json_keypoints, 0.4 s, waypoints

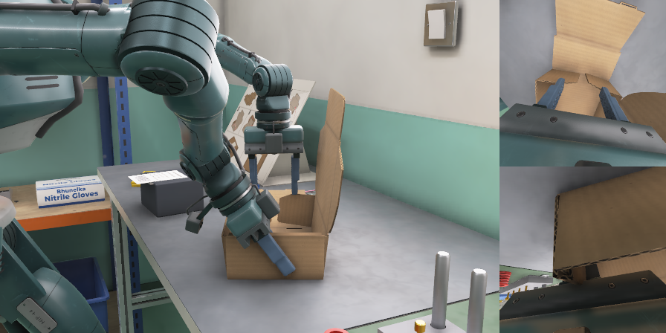R 474 -51 25, 58 -1 -82, 2 100 1, 10. L 467 184 83, 2 -1 -100, 100 -3 2, 66. Base. Camera 429 -825 358, -1 97 -22, 100 1 -1
{"right": {"points": [405.1, -50.3, 123.5, 474.0, -66.0, 25.3, 474.7, -35.9, 25.6]}, "left": {"points": [464.9, 185.5, 203.5, 509.9, 182.7, 84.2, 423.5, 185.3, 82.8]}, "base": [0.0, 0.0, 0.000]}

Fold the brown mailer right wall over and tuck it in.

{"right": {"points": [405.7, -54.9, 101.6, 477.0, -77.7, 5.2, 477.8, -32.6, 5.7]}, "left": {"points": [461.7, 186.2, 190.1, 506.6, 183.3, 70.4, 418.3, 186.5, 69.8]}, "base": [-0.6, 0.0, 0.000]}
